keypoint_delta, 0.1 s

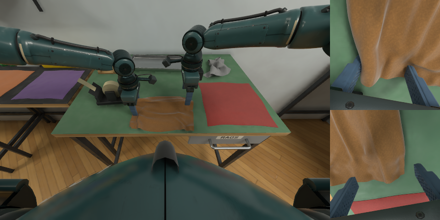R 90 339 373, 1 100 0, 0 0 100, 89. L -128 391 351, 0 100 5, -1 5 -100, 66. Base. Head 0 50. Camera 1227, 0 77 64, 100 0 0

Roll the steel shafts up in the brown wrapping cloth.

R500500500 L499503494500501495500499507 E501500
